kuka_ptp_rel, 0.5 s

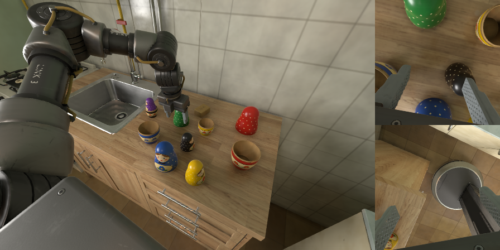R joints 146 38 -109 135 -71 43 -123, 355 -241 301, 0 0 -100, -78 -63 0, 110. L joints 117 45 -120 110 -71 5 -25, 536 342 133, 18 2 -98, 5 -100 -1, 72. Torso joints 770. Base. Head 31 43. Camera 121 42 562, 63 38 -68, 51 -86 0

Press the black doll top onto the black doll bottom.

R: PTP_REL {A1 0.00, A2 -0.01, A3 0.05, A4 0.10, A5 0.06, A6 -0.02, A7 0.15}
L: PTP_REL {A1 -3.69, A2 -5.14, A3 1.88, A4 5.16, A5 1.05, A6 -4.06, A7 10.25}
